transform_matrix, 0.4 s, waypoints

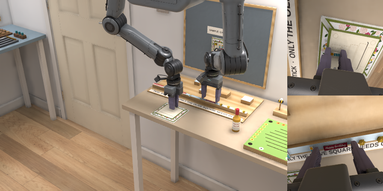R 271 -67 57, 0 0 -100, 2 -100 0, 66. L 144 67 24, 0 0 -100, -100 -1 0, 19. Base. Camera -1145 -850 963, 66 57 -48, 64 -77 -4
right matrix: 1.000 0.020 -0.004 0.271 0.020 -1.000 0.002 -0.067 -0.004 -0.002 -1.000 0.057; gripper: 0.066
left matrix: 0.011 -1.000 0.003 0.144 -1.000 -0.011 -0.004 0.067 0.004 -0.003 -1.000 0.024; gripper: 0.019
base: 0.000 0.000 0.000

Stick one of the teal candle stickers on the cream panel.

right matrix: 1.000 0.020 0.004 0.270 0.020 -1.000 0.003 -0.067 0.004 -0.002 -1.000 0.045; gripper: 0.050
left matrix: 0.011 -1.000 0.004 0.144 -1.000 -0.011 -0.004 0.067 0.004 -0.004 -1.000 0.017; gripper: 0.029
